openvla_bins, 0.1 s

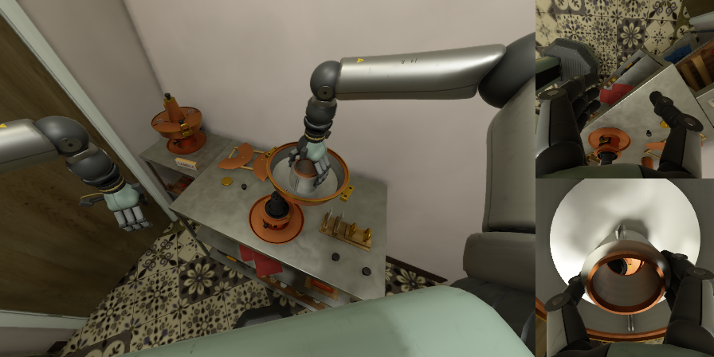R 134 -25 631, -1 65 76, 77 49 -41, 101, tips 0 -59 146, 23 56 147, 0 60 147, -23 55 147. L -412 116 590, 0 66 75, -32 -71 62, 74, tips 0 47 145, 23 -44 146, 0 -45 147, -23 -45 147. Base. Head -10 48. Camera 730, 0 -66 -75

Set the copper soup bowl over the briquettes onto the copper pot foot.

113 131 124 128 128 129 176 128 128 128 128 128 128 128 128 128 128 128 128 128 128 128 128 128 128 151 128 128 128 128 128 128 128 128 128 128 128 128 128 128 128 128 128
